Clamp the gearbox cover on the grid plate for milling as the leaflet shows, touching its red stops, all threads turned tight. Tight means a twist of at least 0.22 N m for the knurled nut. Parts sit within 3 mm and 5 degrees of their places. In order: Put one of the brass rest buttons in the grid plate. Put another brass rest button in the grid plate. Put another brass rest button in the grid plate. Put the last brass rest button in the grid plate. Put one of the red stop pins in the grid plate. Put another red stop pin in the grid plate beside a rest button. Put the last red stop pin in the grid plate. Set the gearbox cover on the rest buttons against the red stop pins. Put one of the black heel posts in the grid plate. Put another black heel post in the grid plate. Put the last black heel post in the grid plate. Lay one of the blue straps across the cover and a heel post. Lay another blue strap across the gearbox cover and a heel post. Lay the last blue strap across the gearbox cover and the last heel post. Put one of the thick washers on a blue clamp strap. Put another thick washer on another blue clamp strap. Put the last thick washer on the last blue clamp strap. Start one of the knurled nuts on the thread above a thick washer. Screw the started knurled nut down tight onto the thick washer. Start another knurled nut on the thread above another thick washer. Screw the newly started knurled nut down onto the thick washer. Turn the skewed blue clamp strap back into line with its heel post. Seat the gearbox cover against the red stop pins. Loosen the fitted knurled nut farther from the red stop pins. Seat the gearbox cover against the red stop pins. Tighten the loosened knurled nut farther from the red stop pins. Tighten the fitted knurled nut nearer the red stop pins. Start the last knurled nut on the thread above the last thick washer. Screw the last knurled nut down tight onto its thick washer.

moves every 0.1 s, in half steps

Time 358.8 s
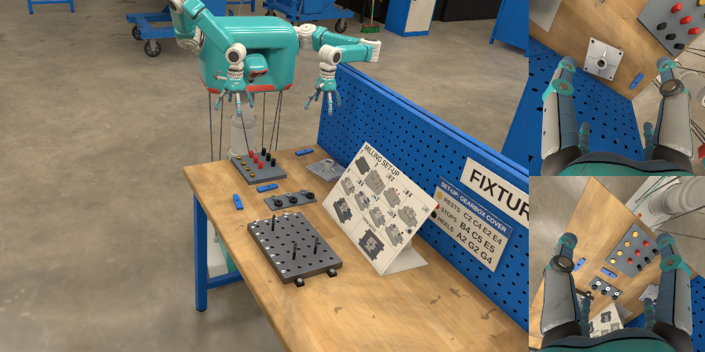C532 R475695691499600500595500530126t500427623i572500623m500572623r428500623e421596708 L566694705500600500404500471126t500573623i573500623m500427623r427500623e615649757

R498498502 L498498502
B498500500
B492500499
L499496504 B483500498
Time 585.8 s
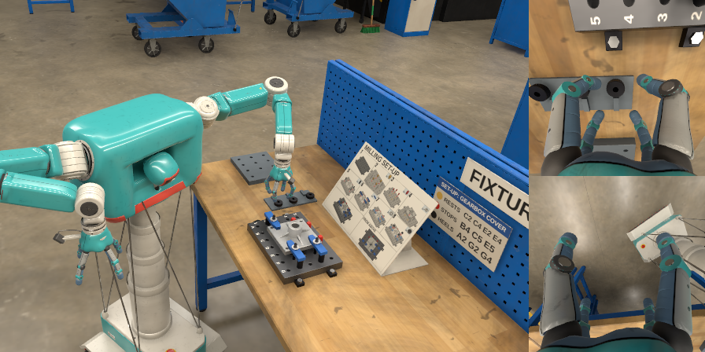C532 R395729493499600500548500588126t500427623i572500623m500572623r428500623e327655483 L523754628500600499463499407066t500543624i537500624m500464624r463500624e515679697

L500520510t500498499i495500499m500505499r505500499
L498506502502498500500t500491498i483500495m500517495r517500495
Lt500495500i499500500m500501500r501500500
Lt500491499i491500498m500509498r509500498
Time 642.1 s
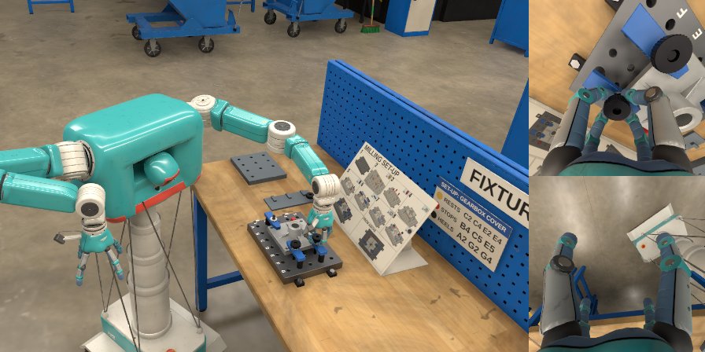C532 R396729493499600500548500588126t500427623i572500623m500572623r428500623e327655483 L552748554500600500402500478018t500517621i515500621m500486621r485500620e518688618

L498482502498566498500
Li474500482m500526482r525500483
L498482502500504500500
hold
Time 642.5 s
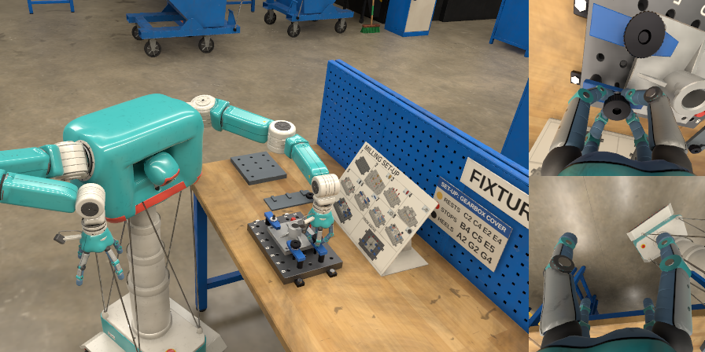C532 R396729493499600500548500588126t500427623i572500623m500572623r428500623e327655483 L552748554500600500400500508018t500517621i515500621m500486621r485500620e519688619

hold
L498482502500532498500
L498482502500568498500
L498482502500582500500
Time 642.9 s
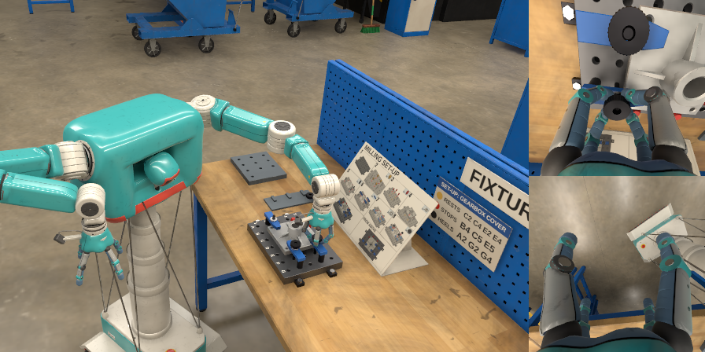C532 R396729493499600500548500588126t500427623i572500623m500572623r428500623e327655483 L552748554500600500405500531018t500517621i515500621m500485621r485500620e519688619

L498482502500582500500
L498482502500582498500
L498482502498576498500
L498482502498548500500
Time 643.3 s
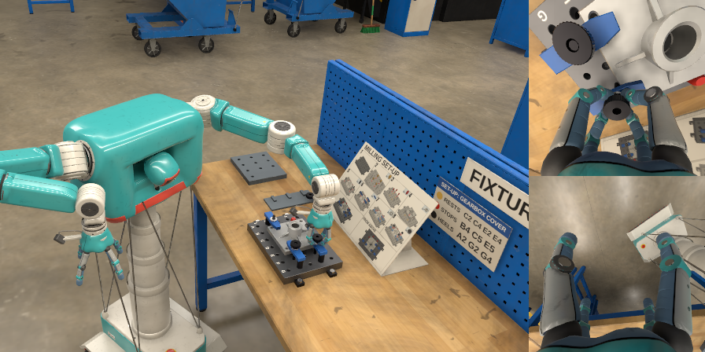C532 R396729493499600500548500588126t500427623i572500623m500572623r428500623e327655483 L552748554500600500434500575018t500517621i515500621m500485621r485500620e519688619

L498482502500518500500
L498482502500504498500
hold
hold
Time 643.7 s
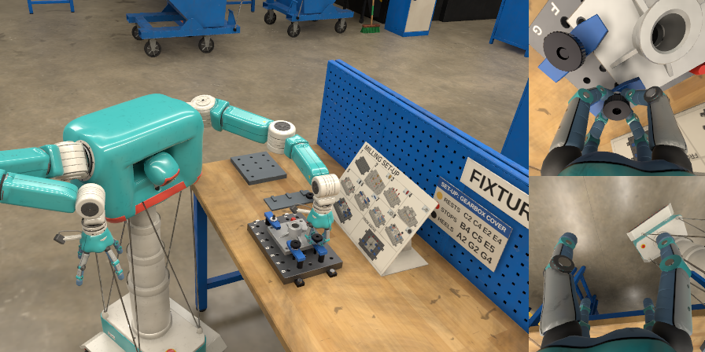C532 R396729493499600500548500588126t500427623i572500623m500572623r428500623e327655483 L552748554500600500445500584018t500517621i515500621m500485621r485500620e519688619

L498484502500502500500t500486492i479500487m500520487r520500488
L498484502500506498500t500495498i492500497m500508497r507500497
L498484502500508498500t500501500i501500500m500499500r499500500
L498484502500508500500t500502500i501500500m500498500r498500500
